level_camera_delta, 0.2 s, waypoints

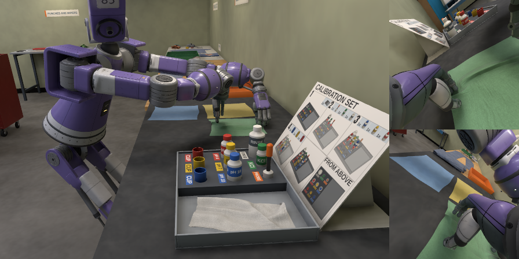R 88 426 1269, -1 100 1, 1 -1 100, 65, tips 15 7 124, 21 87 125, 4 87 126, -13 88 122. L 282 464 1274, 0 100 0, -11 0 99, 22, tips 15 -28 125, 21 -65 126, 5 -65 125, -13 -66 121. Base. Camera 480, -1 36 93, 100 3 0

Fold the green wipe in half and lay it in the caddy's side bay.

R501500501500500500501t500500500i500500500m500500500r500501500 L500500500500500500483t500491500i500511500m499509500r500509500 B500500500
